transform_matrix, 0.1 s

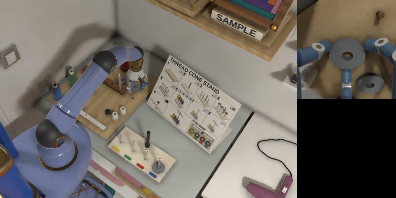R 629 25 24, 0 1 -100, -51 86 0, 57, tips 0 -35 147, 33 19 146, -32 19 147. Base. Camera -275 -647 1439, 50 32 -80, 59 -81 4
matrix: -0.860 -0.511 0.003 0.629 -0.511 0.860 0.006 0.025 -0.005 0.003 -1.000 0.024; gripper: 0.057; thumb: 0.000 -0.035 0.147; index: 0.033 0.019 0.146; middle: -0.032 0.019 0.147
base: 0.000 0.000 0.000

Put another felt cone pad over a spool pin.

matrix: -0.864 -0.503 0.010 0.628 -0.503 0.864 0.001 0.024 -0.009 -0.004 -1.000 0.036; gripper: 0.040; thumb: 0.000 -0.032 0.146; index: 0.029 0.017 0.146; middle: -0.028 0.017 0.146
